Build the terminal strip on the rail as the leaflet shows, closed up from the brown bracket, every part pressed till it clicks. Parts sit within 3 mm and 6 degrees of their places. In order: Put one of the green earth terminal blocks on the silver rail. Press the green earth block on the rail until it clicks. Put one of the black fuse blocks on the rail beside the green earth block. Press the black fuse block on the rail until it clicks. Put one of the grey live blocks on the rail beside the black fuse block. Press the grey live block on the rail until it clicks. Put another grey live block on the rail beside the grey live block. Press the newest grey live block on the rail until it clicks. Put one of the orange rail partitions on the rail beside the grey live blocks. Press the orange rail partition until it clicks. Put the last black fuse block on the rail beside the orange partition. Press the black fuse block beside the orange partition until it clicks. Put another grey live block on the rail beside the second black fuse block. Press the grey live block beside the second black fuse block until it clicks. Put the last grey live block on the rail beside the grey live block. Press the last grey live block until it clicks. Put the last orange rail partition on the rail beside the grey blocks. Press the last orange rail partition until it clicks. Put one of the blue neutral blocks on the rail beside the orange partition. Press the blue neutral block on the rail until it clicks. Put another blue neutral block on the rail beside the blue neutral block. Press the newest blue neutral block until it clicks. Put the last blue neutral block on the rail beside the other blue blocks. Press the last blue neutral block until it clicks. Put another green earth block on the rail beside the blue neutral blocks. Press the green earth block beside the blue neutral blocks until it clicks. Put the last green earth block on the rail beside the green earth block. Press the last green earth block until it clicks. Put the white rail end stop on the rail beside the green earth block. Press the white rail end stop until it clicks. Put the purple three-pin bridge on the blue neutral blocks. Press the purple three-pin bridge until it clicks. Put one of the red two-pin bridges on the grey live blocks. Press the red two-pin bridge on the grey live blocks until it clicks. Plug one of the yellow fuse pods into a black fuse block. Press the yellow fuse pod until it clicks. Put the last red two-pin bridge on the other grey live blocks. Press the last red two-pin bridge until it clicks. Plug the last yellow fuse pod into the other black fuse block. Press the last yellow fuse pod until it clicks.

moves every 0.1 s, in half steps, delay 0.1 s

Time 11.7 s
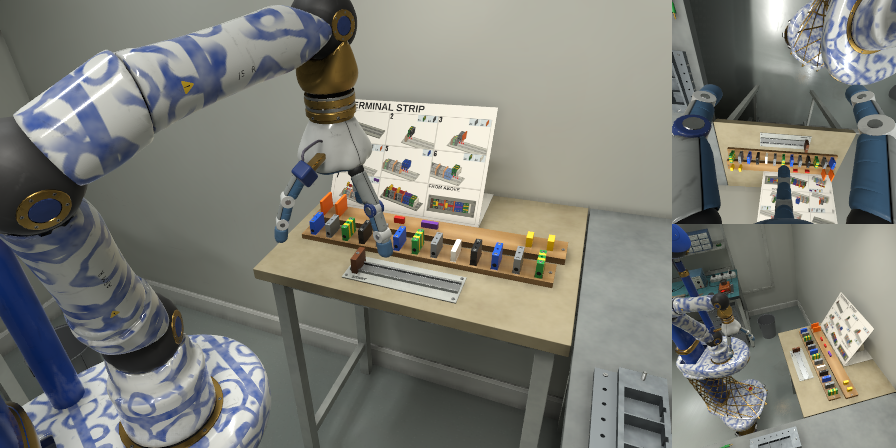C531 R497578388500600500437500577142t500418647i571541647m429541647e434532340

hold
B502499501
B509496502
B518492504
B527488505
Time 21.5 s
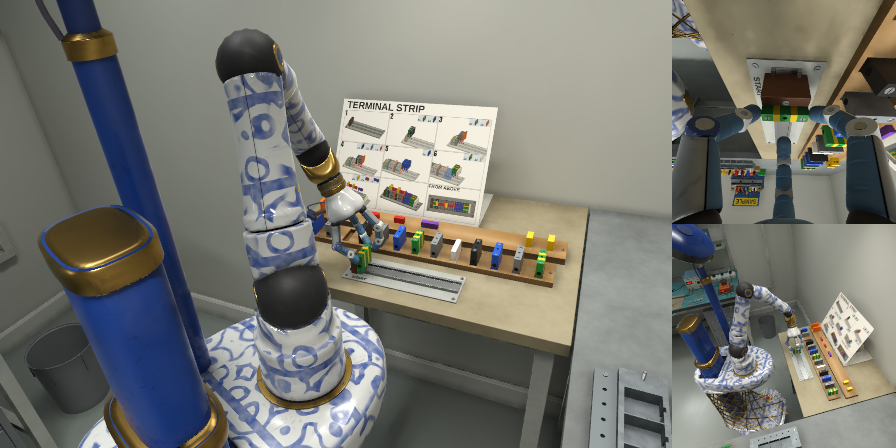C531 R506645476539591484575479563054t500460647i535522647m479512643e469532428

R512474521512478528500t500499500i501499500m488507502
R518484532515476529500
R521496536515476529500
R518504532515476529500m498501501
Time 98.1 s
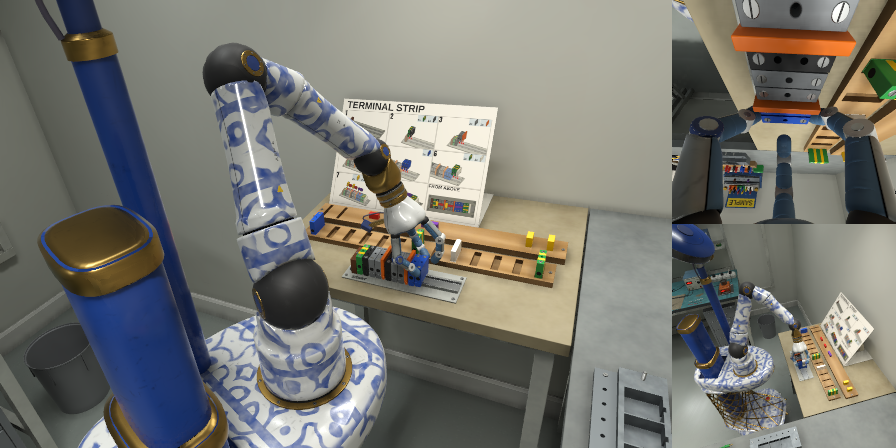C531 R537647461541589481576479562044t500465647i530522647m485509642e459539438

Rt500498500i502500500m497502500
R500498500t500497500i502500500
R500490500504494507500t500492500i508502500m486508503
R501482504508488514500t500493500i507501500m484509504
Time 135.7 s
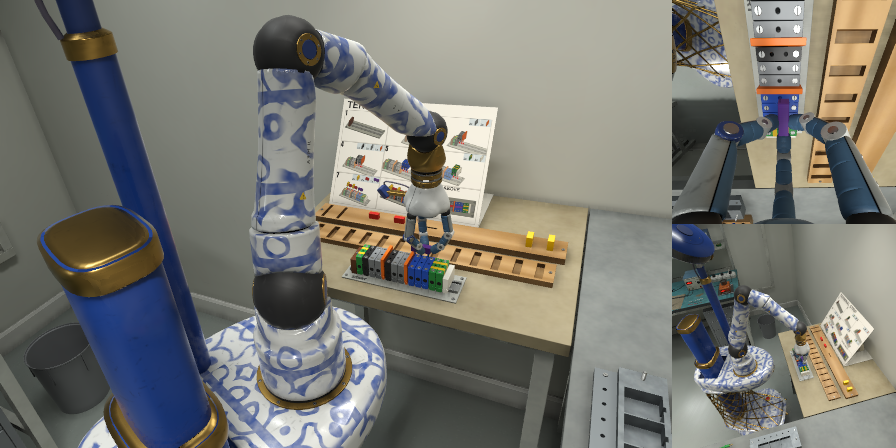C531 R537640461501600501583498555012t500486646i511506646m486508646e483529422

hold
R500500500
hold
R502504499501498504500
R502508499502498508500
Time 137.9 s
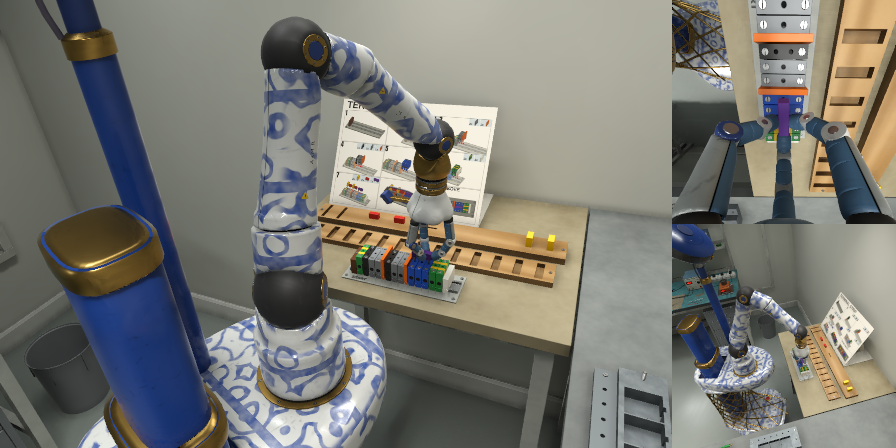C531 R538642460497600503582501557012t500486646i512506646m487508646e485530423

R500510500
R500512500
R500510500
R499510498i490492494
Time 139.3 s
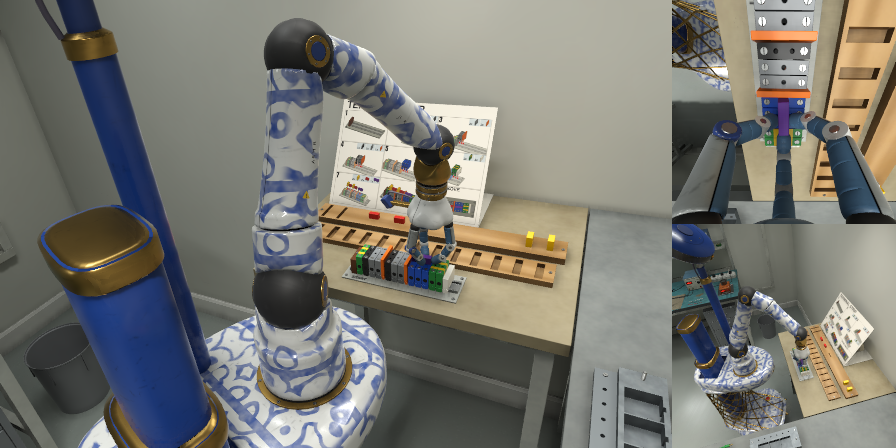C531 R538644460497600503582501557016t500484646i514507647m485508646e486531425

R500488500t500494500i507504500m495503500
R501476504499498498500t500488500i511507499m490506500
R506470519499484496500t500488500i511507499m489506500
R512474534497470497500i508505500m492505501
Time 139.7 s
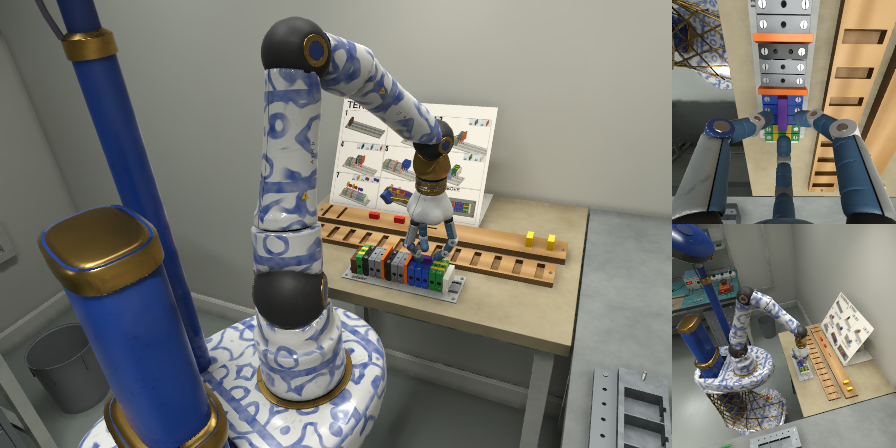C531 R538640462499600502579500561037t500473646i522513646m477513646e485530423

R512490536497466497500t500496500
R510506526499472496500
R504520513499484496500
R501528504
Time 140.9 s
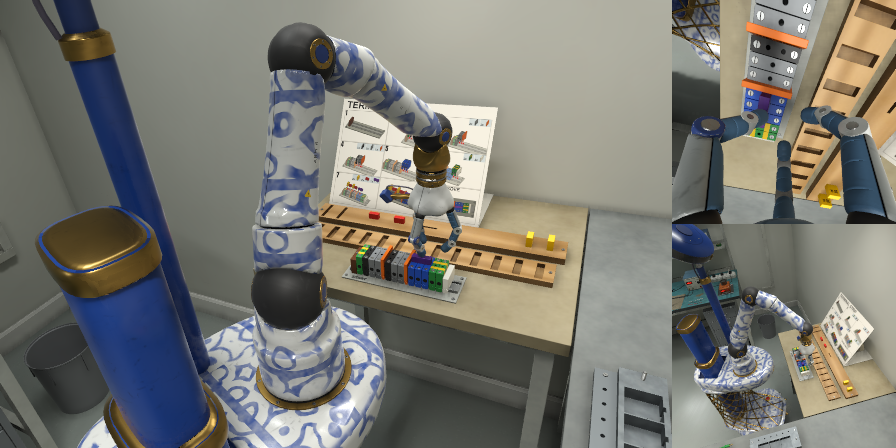C531 R540642467499600498566502575044t500471645i526515647m474515647e487533430

R499474517505494496500t500501502
R490478545505482496500t500501500i499500500m502499500
R481496572503470497500t500505498i495497498m506497498
R481514587502464499500t500503500i499499500m501500500
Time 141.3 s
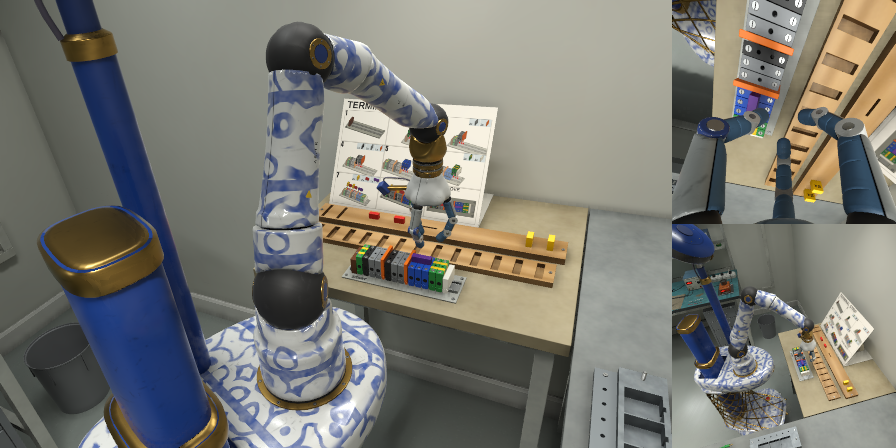C531 R539639474501600500559500581039t500471647i523514646m477513647e486533429

R480518591500462500500t500504499i496498499m504498499e499532556
R478518591500460500500t500505499i493496498m506496498e499536556
R477520594502460499500t500499500i501501500m498501500e503536553
R480520591502462499500t500498501i503502501e506538550
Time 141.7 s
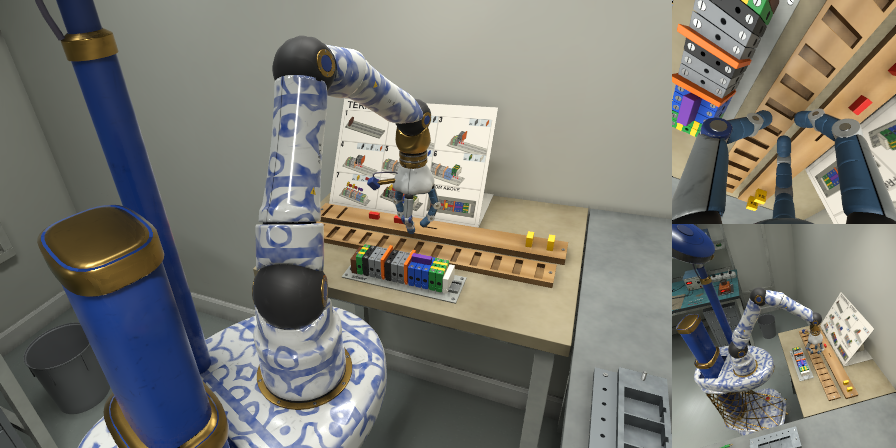C531 R534642494501600499533500594026t500477645i518510645m482510645e486539440

R480520589502462499500e508542550
R479520587502462501500e507544548
R482520582502464501500
R487518562502472499500
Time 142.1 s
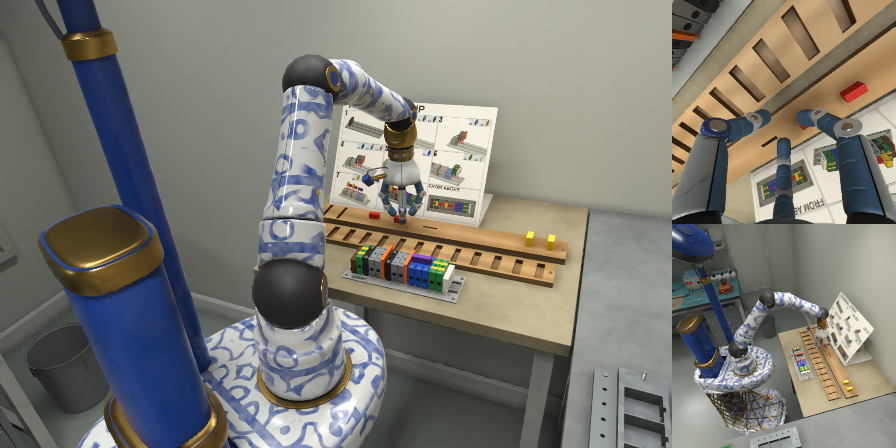C531 R529647515501600500502500600035t500474647i522513646m478513646e488551453

R493516540502482499500
R495508520502490499500
hold
hold
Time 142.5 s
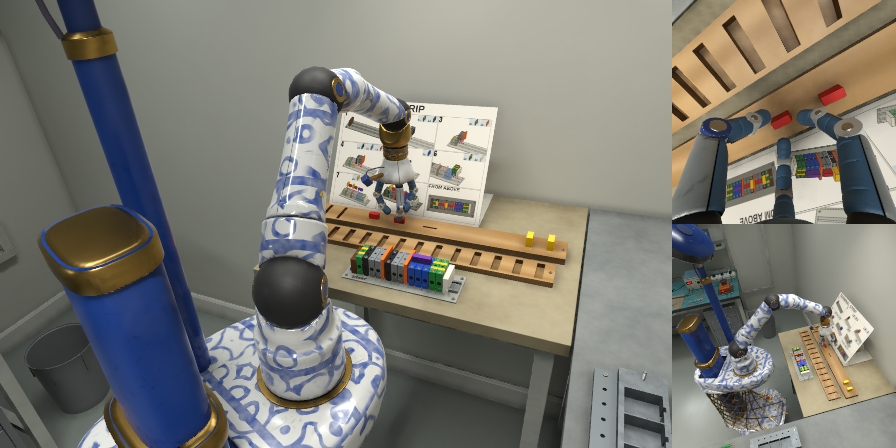C531 R528649520501600500493500600035t500474647i522513646m478513646e489555457

hold
hold
R500512500t500503500i498499500m501499500
R500524500502502499500t500505500i497498500m503498500
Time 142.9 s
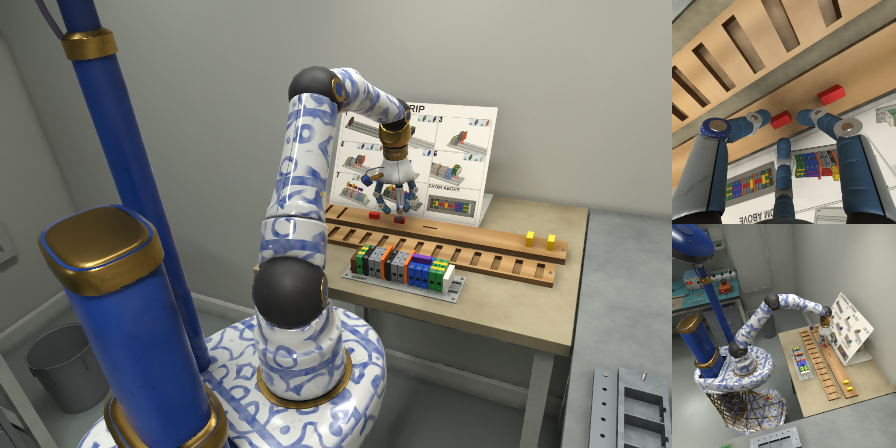C531 R528649520501600500493500600035t500474647i522513646m478513646e488555456

R500522500t500505500i496498500
R500514500502500499500t500505500i496498500m503498500
Rt500505500i496498500m503498500
Rt500505500i496498500m503498500
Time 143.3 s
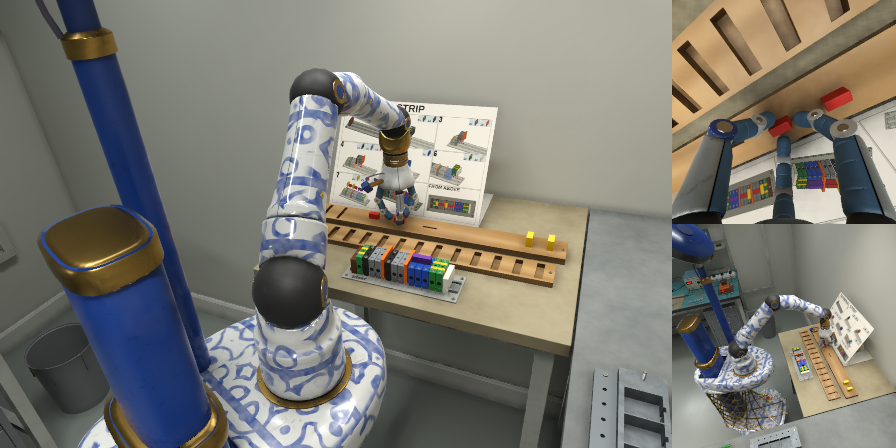C531 R528654520502600501494499600026t500480647i518511646m481511646e489556457

Rt500505500i496498500m504498500
Rt500505500i496497500
Rt500505500i496497500m504498500
R500496500t500505500i496497500m504498500
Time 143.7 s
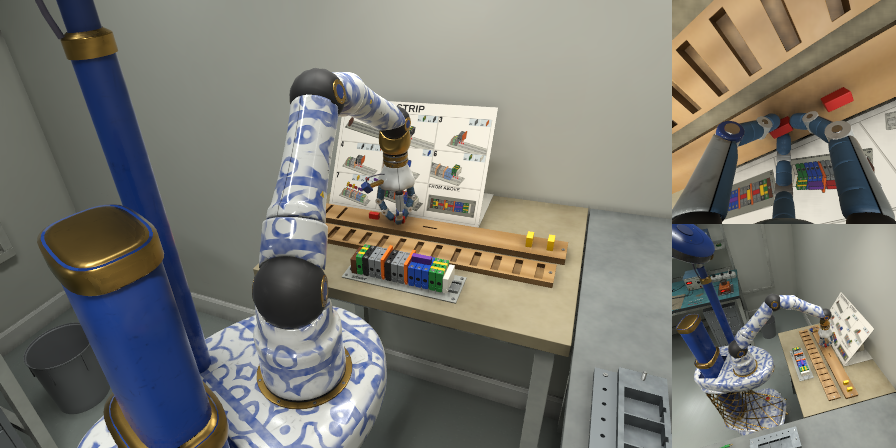C531 R528654520502600502494499600015t500487647i514508647m485509646e489556457

R500480500t500500499i501500500
R499458496t500503498i497498498m503499499
R496436478t500507496i492495495m506496496
R494426458t500509496i489494494m508495495
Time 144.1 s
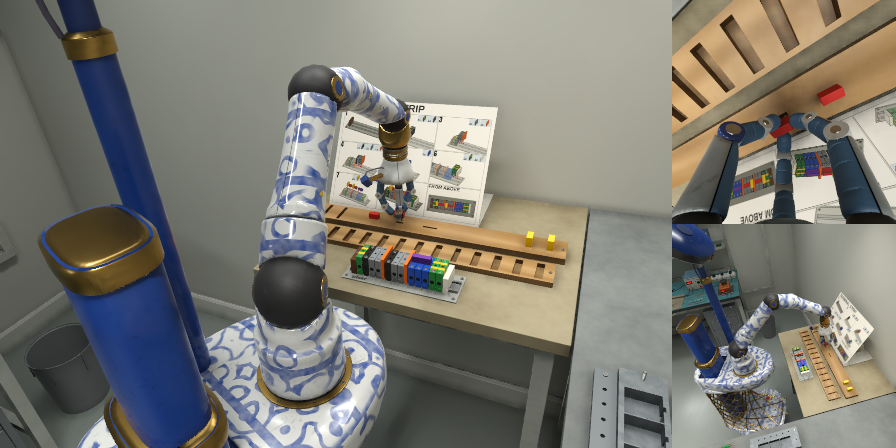C531 R528648520502600502494498600014t500487647i513508647m486508647e488554456

R495438431t500507497i491495496m507495496
R493460409498500501500t500508497i491494496m508495496
R491478395t500508496i490494495m509494495
R491490390t500509496
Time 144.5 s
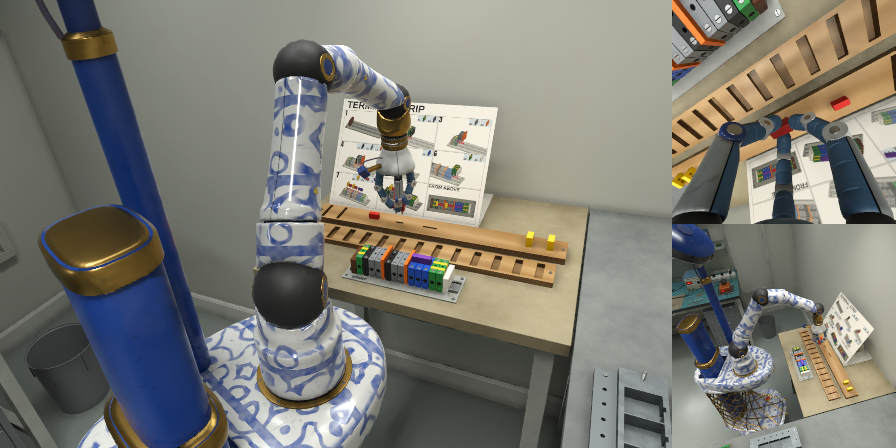C531 R526636504502600502494498600011t500488647i512507646m486508646e485541443

R492498392i490493494m510494495
R492502392
R491508395496500501500
R493512404
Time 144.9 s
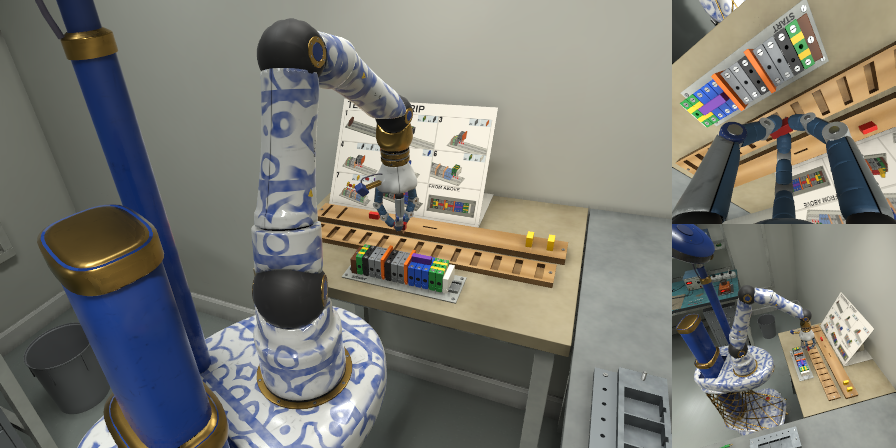C531 R524637478501600502494498600011t500489647i512507646m487508646e483529423

R496518428
R497520453
R498514480
hold
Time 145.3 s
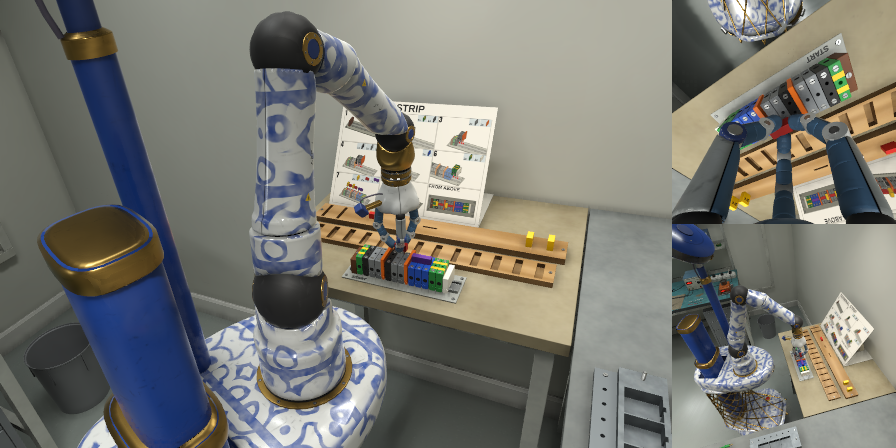C531 R523640468501600501494499600011t500489647i512507646m487508646e483527417

hold
R500500500
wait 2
R499500498
hold
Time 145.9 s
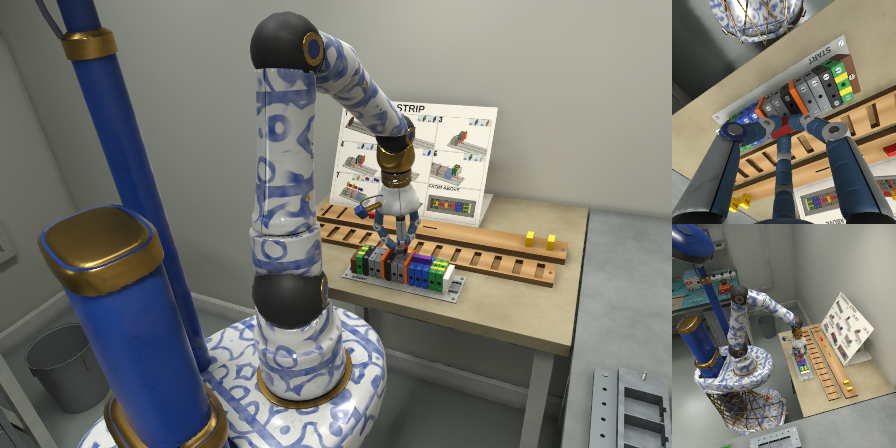C531 R523640467501600500494500600011t500489647i512507646m487508646e483528417

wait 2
R500502500
R499506498499500498500
R499508498
R500504500499500498500
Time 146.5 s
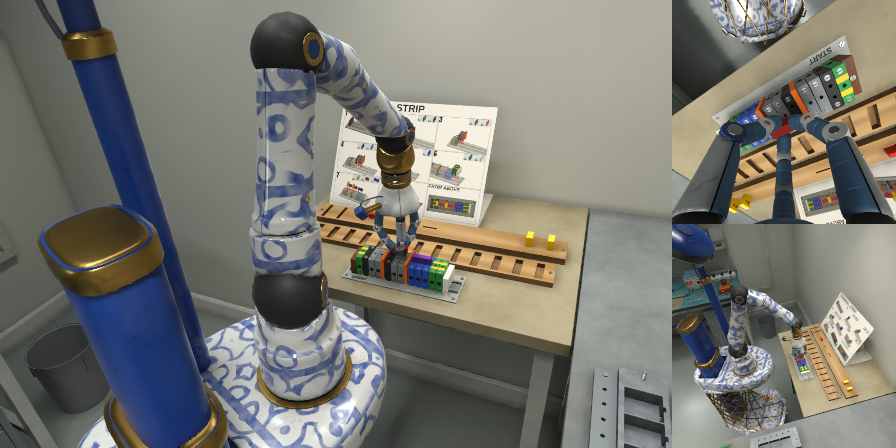C531 R523641467501600500494500600011t500489647i512507646m487508646e483528417

R502504499
R500508500
R500510500
R500510500
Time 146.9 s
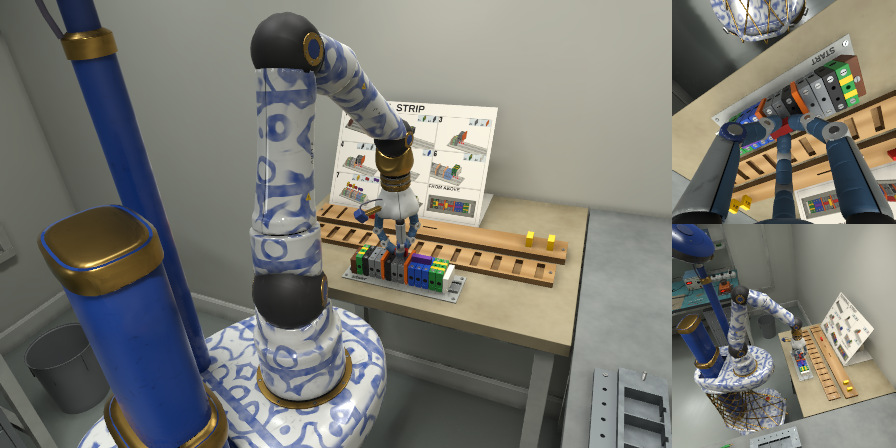C531 R523643467502600500494500600011t500489647i512507646m487508646e483528419

R500512500
Rm509493495
hold
hold
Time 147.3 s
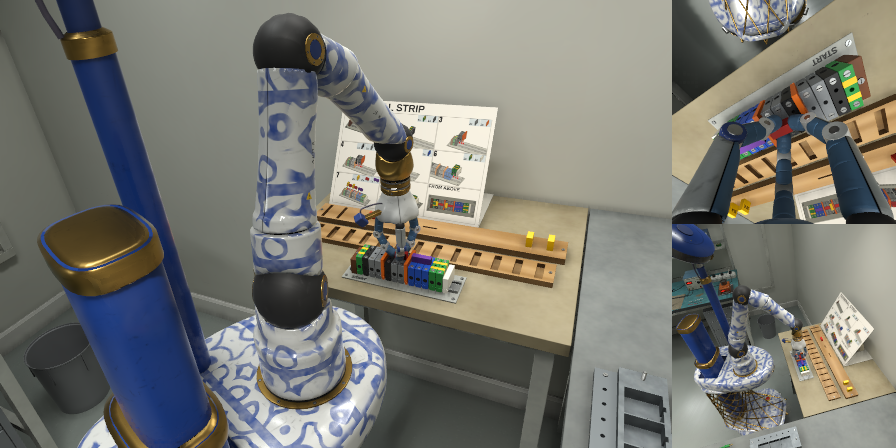C531 R523645467502600500494500600011t500488647i512507646m487507646e483528420

hold
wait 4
R500498500t500505497i495496497m506496497
R500496500t500501500i499499500m501499500
Rt500499500i501500500m499500500
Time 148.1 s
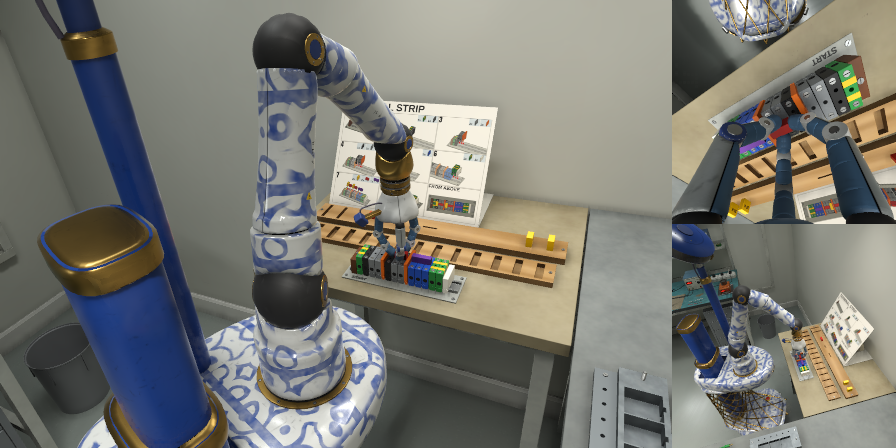C531 R523644467502600500494500600011t500488647i512507646m486507646e483528420

Rt500499500i501501500m499501500
Rt500498499i502501499m498501499
R500498500i502501500
R500488500t500491500i506504500m494504500
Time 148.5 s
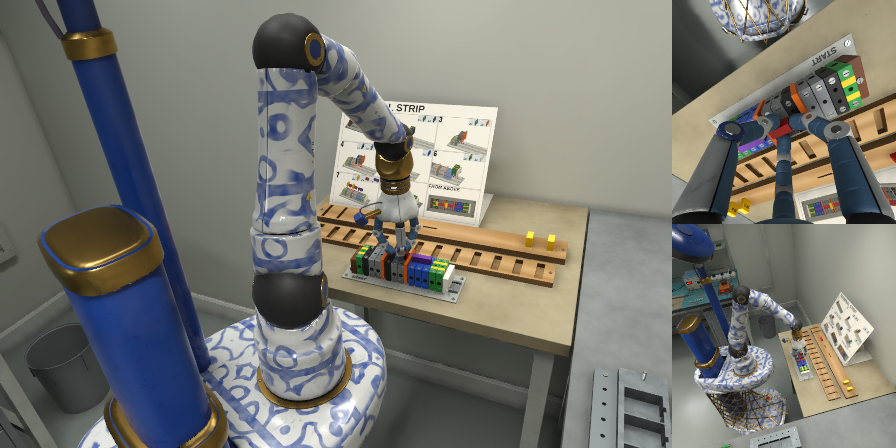C531 R523644467502600500494500600016t500486647i513508646m484509646e483528419

R501478502t500486500i511506501m489507501
R503478518t500486500i512507500m488507501
R506484536501500502500t500491500m493504500
R504492536
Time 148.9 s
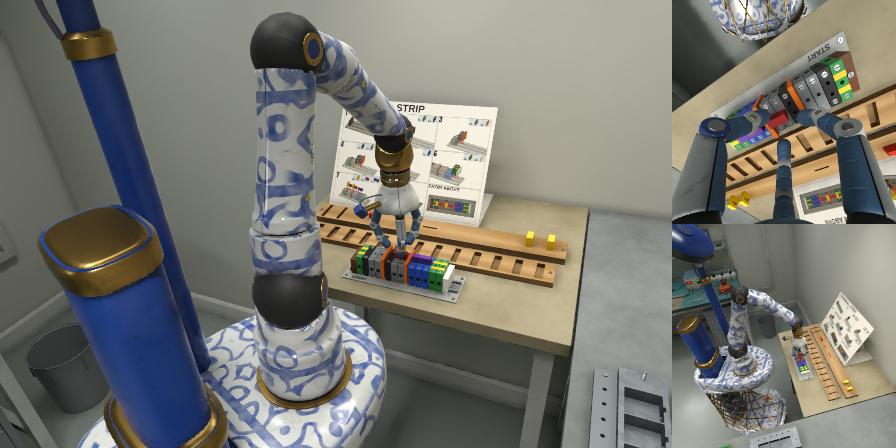C531 R524640471502600500494500600043t500471647i525515646m473515646e483528419

R503500526501500502500i502501500
R502514514
R502526506
R500526500
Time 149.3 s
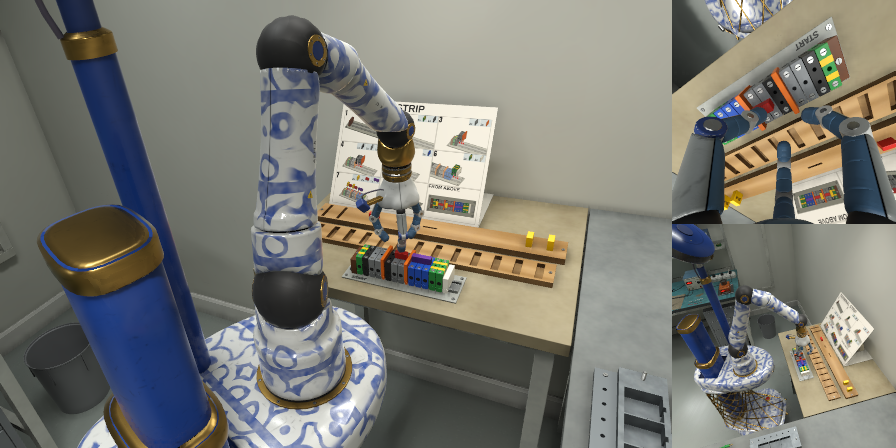C531 R524641474501600500494500600046t500470646i527516646m473516646e484530424

R500528500
R499528502t500498502
Rt500497503
hold
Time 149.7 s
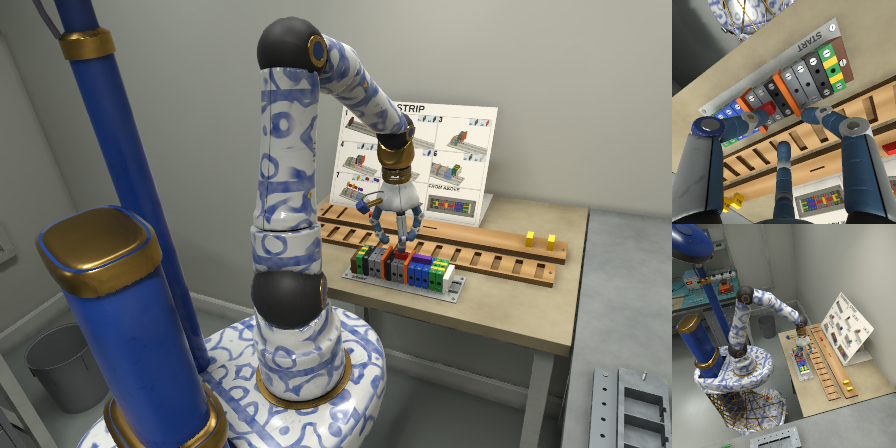C531 R524642474501600498494502600044t500471644i527516646m473516646e484530425

Rt500496504
R501518504t500491504i504502500m497502500
R505494505t500489504
R519472507t500488504
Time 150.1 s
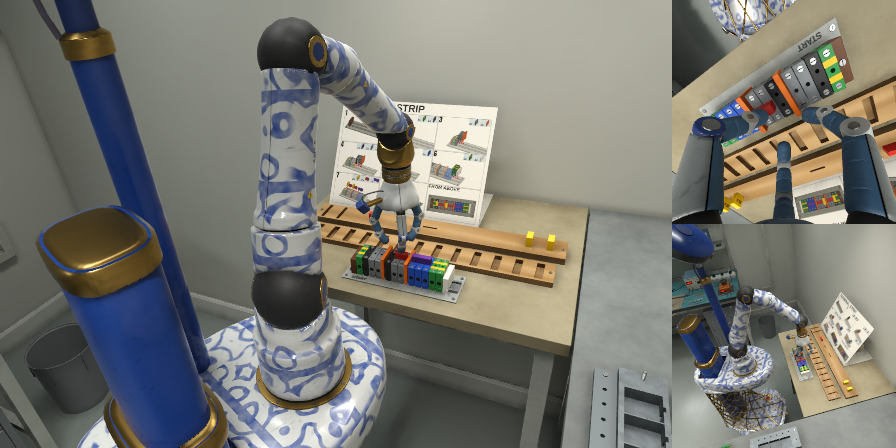C531 R524642474501600498494503600047t500470645i528517646m472516646e484530425

R552474508506498498500
R584492511503500495500t500501499
R603510518498500494500t500504498
R605512518498500492500t500505498
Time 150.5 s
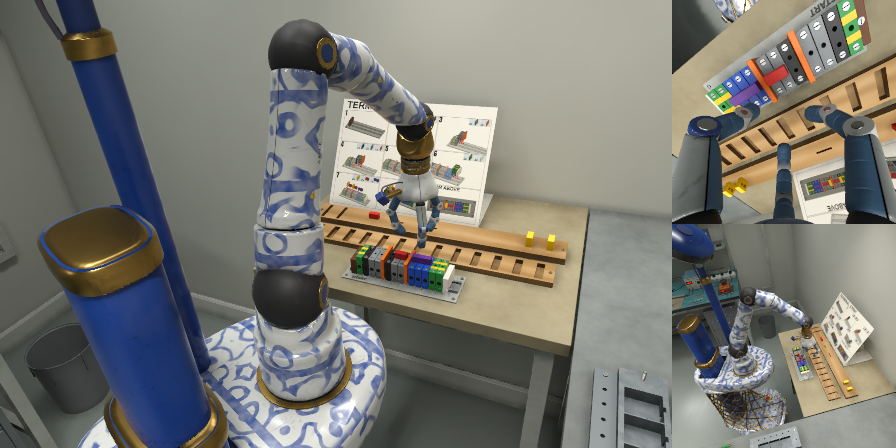C531 R540639477503600499494502600055t500463647i531518646m470517646e490533429

R607512517498500492500
R607512517498500492500t500501500
R607512517498500492500e546546545
R607512517497500490500
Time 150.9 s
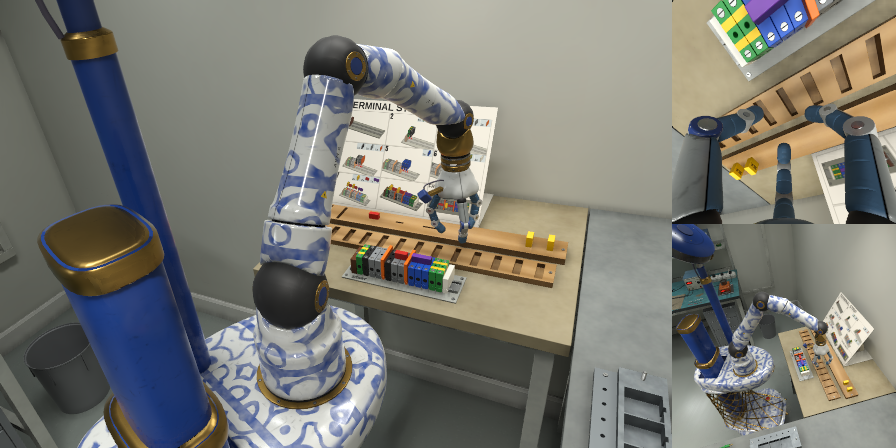C531 R560641480507600497494504600054t500465647i531518646m470518646e498540437

R607512517497500490500
R607512517498500492500
R602514516500500492500
R596514516500500492500
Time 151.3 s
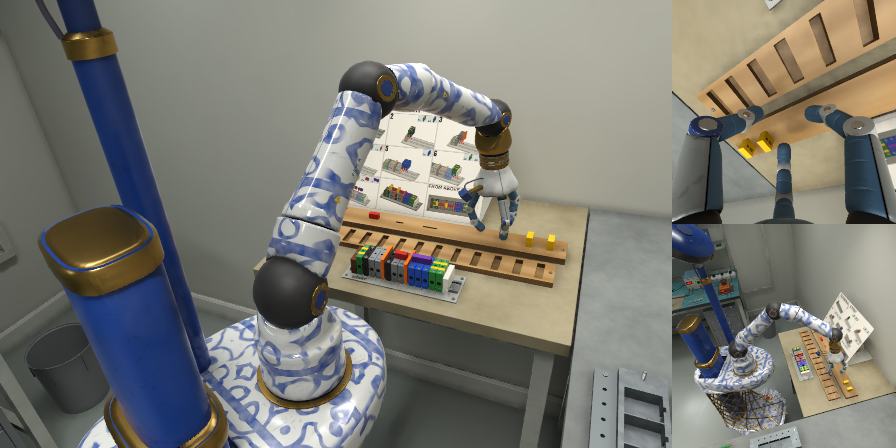C531 R583644484512599494494507600054t500465647i531518646m470518646e510552445

R574514512498500494500
R550514508498500494500
R524508505501500496500
hold
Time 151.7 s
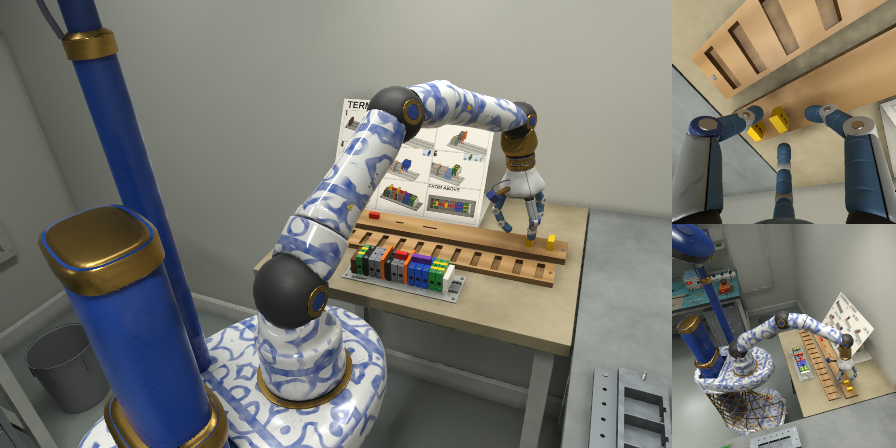C531 R597647486516598493494509599054t500465647i531518646m470518646e521564448

hold
hold
R499514498499500498500t500506500i496497500m504498500
R499528498t500512500i491495500m509495500
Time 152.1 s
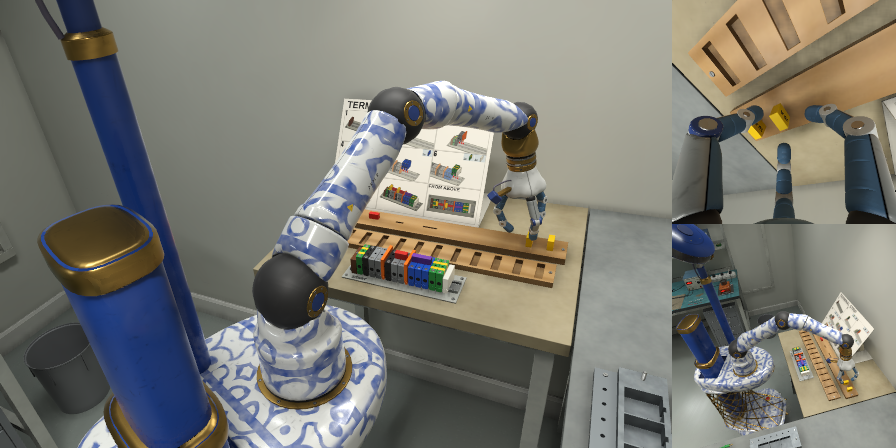C531 R597647486517598493494508600054t500465647i531518646m470517646e521564448

R498526499499500498500t500512500i490494501m510494501
R498516501t500513500i490494500m510494500
Rt500513500i489494500m510494500
Rt500500499i489494500m500500499
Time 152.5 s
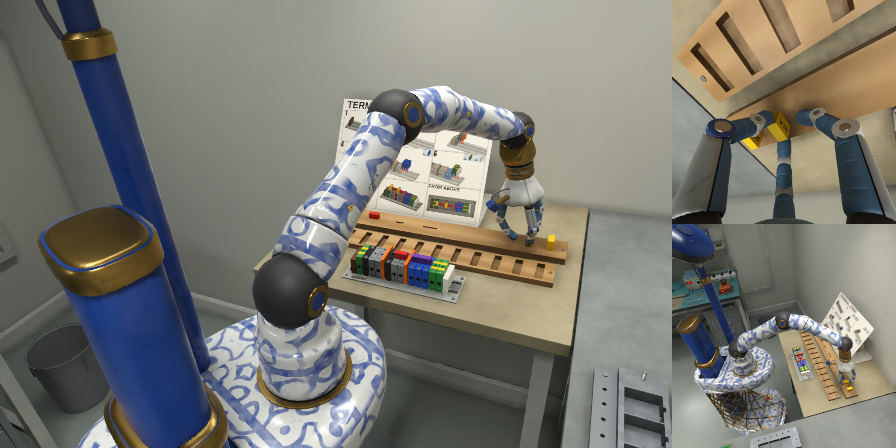C531 R597651486518598493494508599030t500478647i520511647m479513647e521565449

Rt500504497i497499498m505496497
R500500500t500509495i494497495m511491494
R500480500t500515494i490494492m517488492
R498456501m517488491
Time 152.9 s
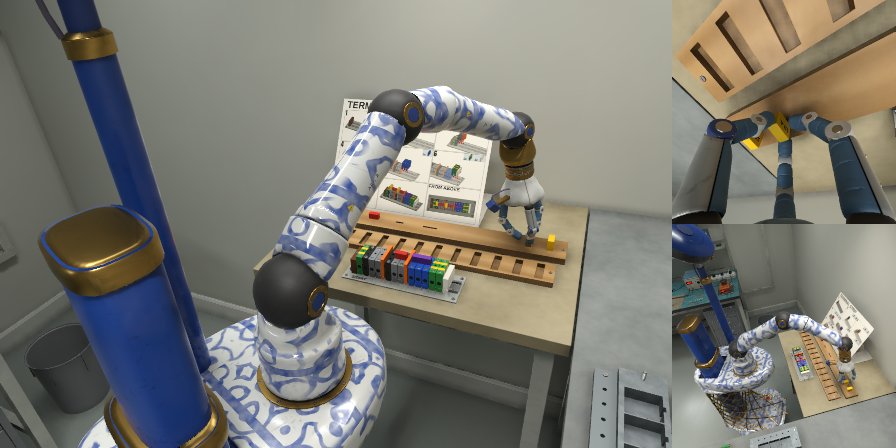C531 R597650486518598493494508599020t500480647i510506643m482514646e521565449

R487430498t500514494m515486491
R474412495m513483492
R447416490i498499499m512482492
R425434484e432432480
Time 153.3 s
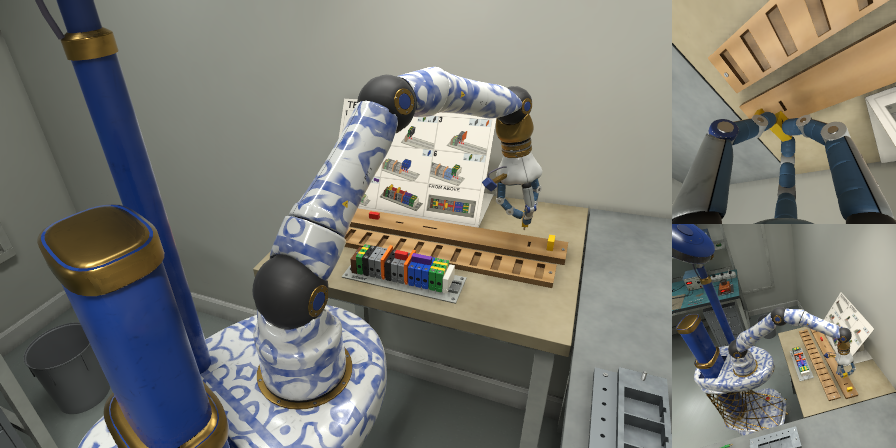C531 R591634485518598493494508600016t500481646i506503640m484515646e514555445

R405456481
R394478480i497500499m511481492
R390494478
R390498478
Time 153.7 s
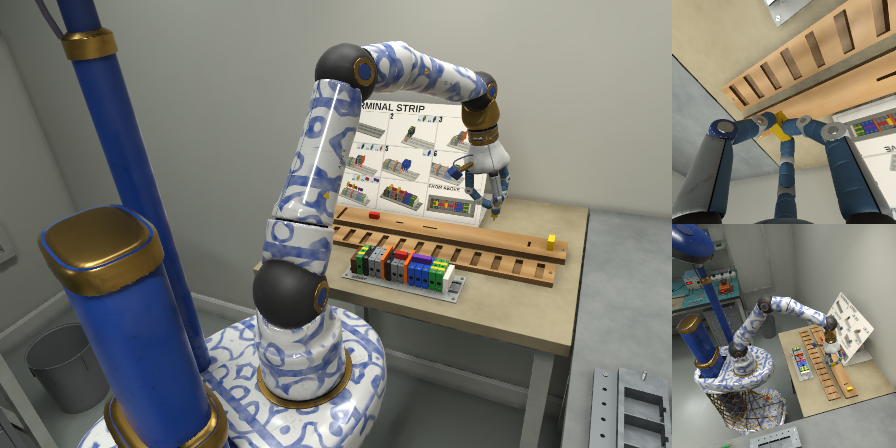C531 R573628481518598494494507600016t500481646i506503640m483515646e502543440

R390500478m511481491
R390502478
R390502478
R391502477
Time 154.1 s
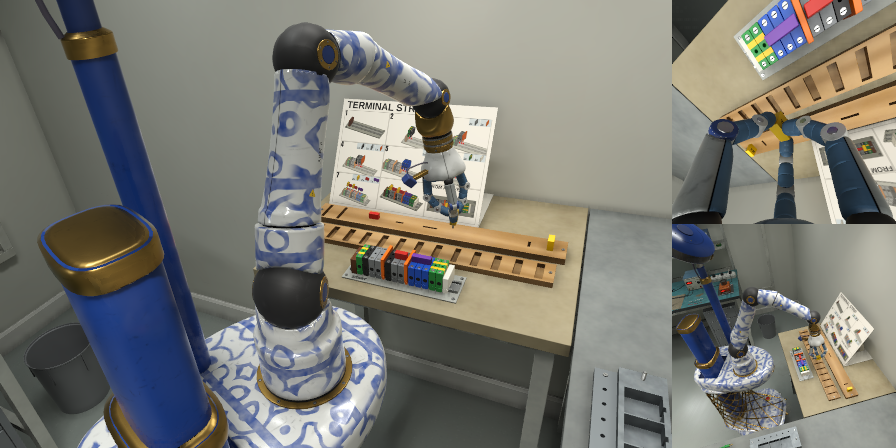C531 R550628476518598494494507600016t500481647i505504640m482514647e488533430

R391502477m512480491
R392504479
R403520480
R418536482
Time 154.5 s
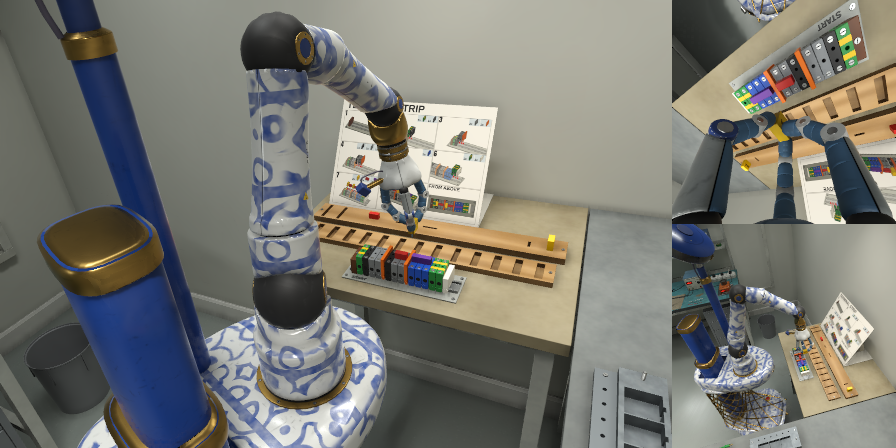C531 R527629472518598494494507600016t500480647i504504640m481513647e480527417

R449544490499500502500i500500499
R478542496
R496526499
R499508498i499498500
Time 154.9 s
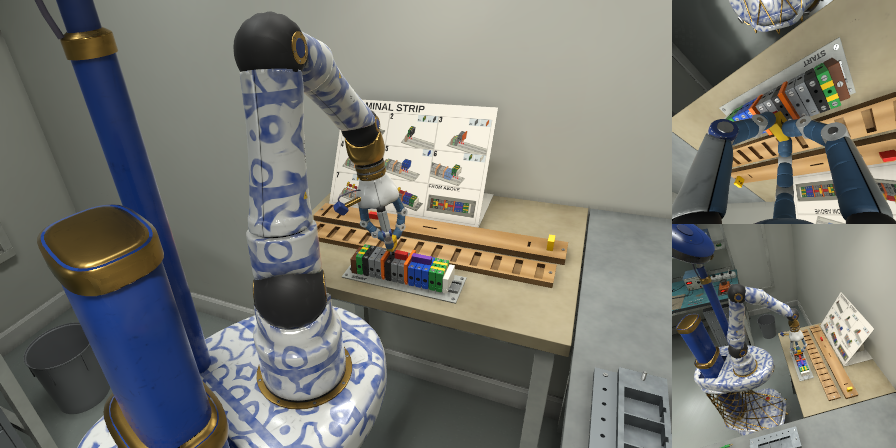C531 R518638470517598493494508600016t500480647i505504640m481513647e478527416

hold
R500500500
Ri500501500
R500502500500502500500
R499506498
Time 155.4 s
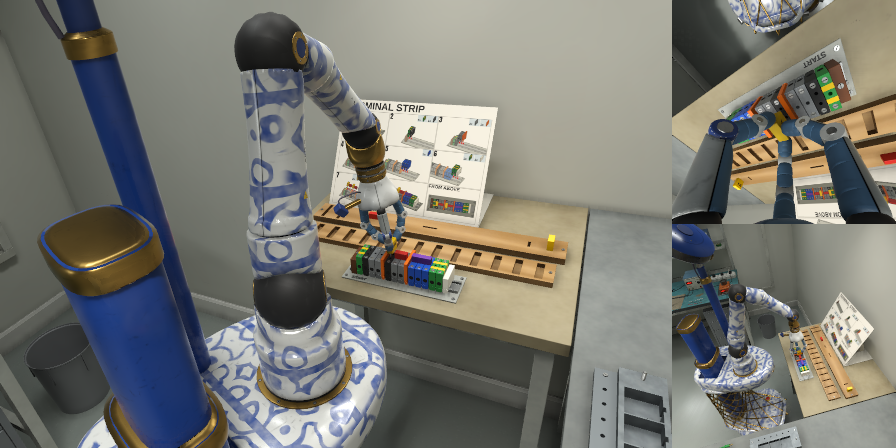C531 R517639470517598493494508600016t500480647i504503640m481513647e478527417

R499506498502502501500
Ri499498499
R500504500500500500500
R500510500
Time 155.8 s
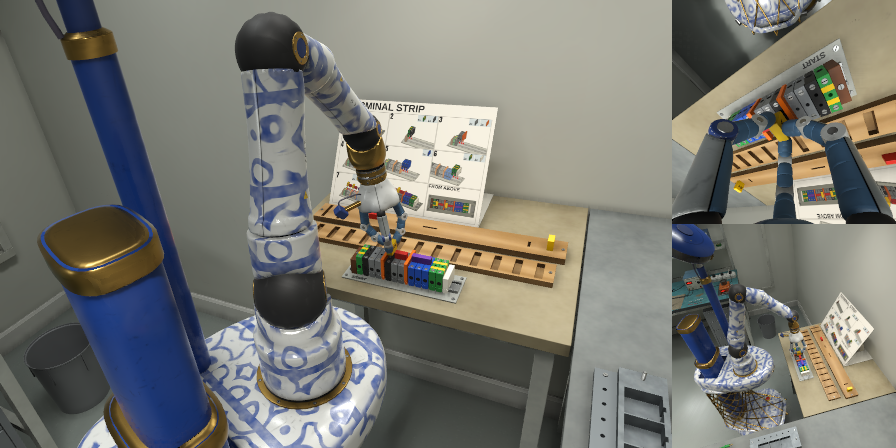C531 R517640470516599494496506600016t500480647i505503640m481513647e478527417

R500512500i500501500
R500510500
R500508500
Ri499498499
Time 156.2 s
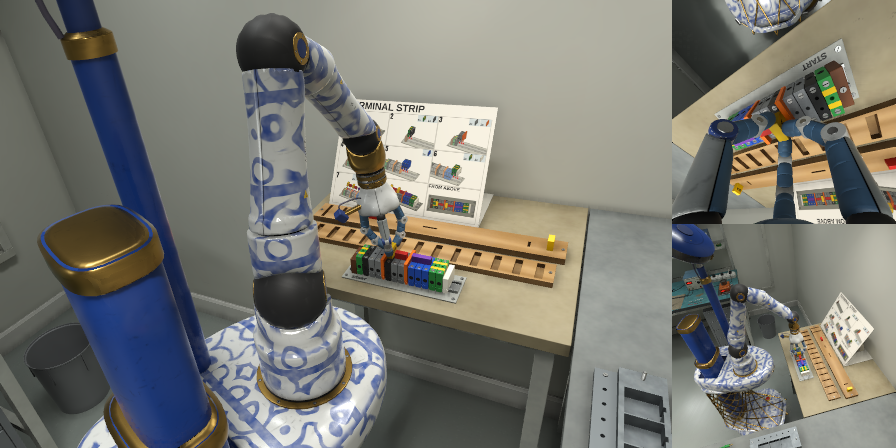C531 R517642470516598494496507600016t500480647i505504640m481513647e478528419

R499502498
hold
Ri500501500
Rt500509496i500501500m510490495
R500498500t500502499i500501500m502497499
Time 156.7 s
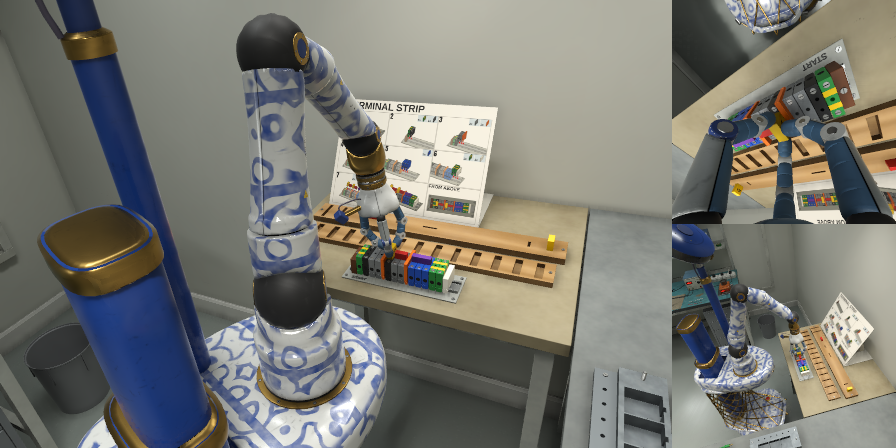C531 R517642470516598494496507600016t500480647i504503640m481513647e478528419

Rt500499500i501500500m499500500
Rt500499500m498500500
Rt500498500i502501500m498500500
Rt500498500i503501501m498500500
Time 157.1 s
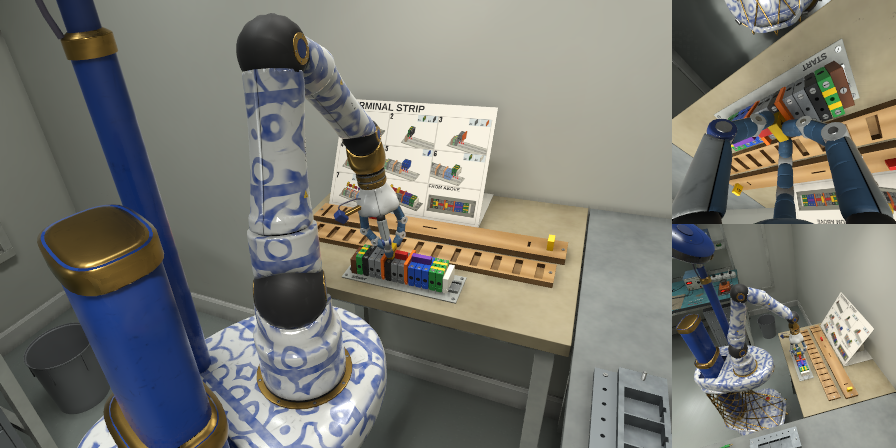C531 R517642470516598494496507600019t500478647i505504640m479515647e478528419

R500494500t500493500i510506503m494502500
R500484500t500492500i516509505m492503500
R502474506501500504500i516509505m495502499
R507470523506500515500i512507503m499500499
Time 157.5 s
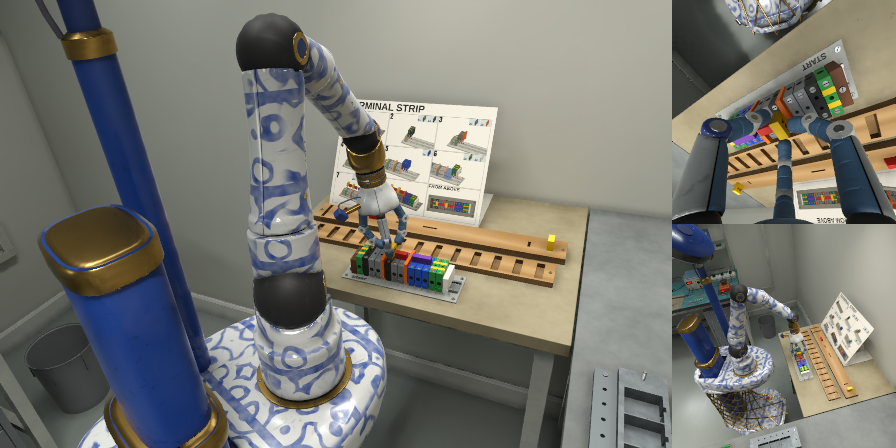C531 R517641470516598494496507600033t500472647i513508642m474516647e478528418

R510476537510498522500i507504502
R509492533510498520500i504502501m501499500
R507508523506498515500
R503522512e503510526
